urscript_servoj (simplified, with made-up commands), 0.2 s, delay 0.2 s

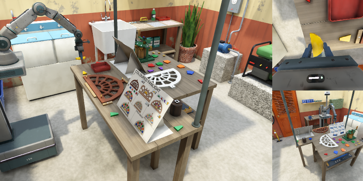R joints -11 51 -10 85 12 44 -3, 648 42 103, 1 0 -100, -1 -100 0, 40. Torso joints 592. Base. Camera 256 -1792 870, 41 75 -53, 89 -46 3
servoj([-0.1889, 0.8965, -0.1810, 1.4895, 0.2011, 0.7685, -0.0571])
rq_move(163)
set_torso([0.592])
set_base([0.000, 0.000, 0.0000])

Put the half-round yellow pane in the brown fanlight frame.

servoj([-0.1874, 0.9070, -0.1782, 1.4884, 0.2016, 0.7594, -0.0571])
rq_move(188)
set_torso([0.615])
